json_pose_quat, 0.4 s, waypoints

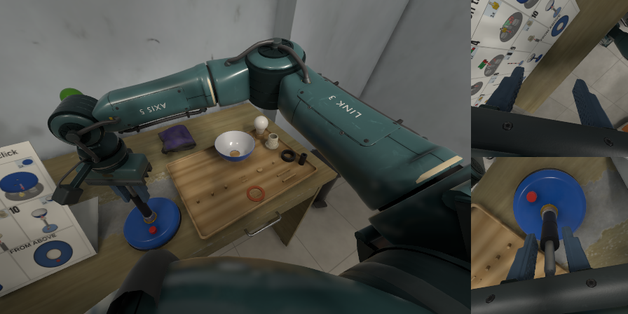R 407 99 139, 1 0 -100, 38 92 0, 32. L 381 361 300, 1 0 -100, -85 -52 -1, 64. Base. Head -22 45. Camera 105 -30 501, 66 -26 -71, -37 -93 0
{"right": {"position": [0.407, 0.099, 0.139], "rotation": [0.004, 0.195, 0.981, 0.001], "gripper": 0.032}, "left": {"position": [0.381, 0.361, 0.300], "rotation": [0.003, -0.871, 0.491, -0.005], "gripper": 0.064}, "base": [0.000, 0.000, 0.000], "head": [-0.380, 0.784]}

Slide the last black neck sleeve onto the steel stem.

{"right": {"position": [0.407, 0.099, 0.169]}}
